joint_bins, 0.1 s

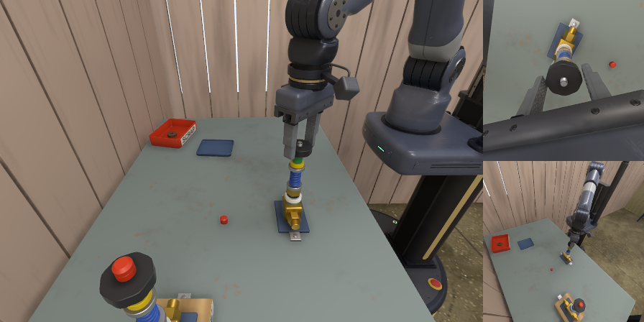R joints -36 39 72 0 69 -97, 468 302 200, -1 0 -100, 73 68 -1, 54. Torso joints 517. Base. Camera 567 712 444, 4 -83 -56, -100 -2 -3

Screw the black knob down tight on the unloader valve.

128 128 127 128 129 124 125 128 128 128 128
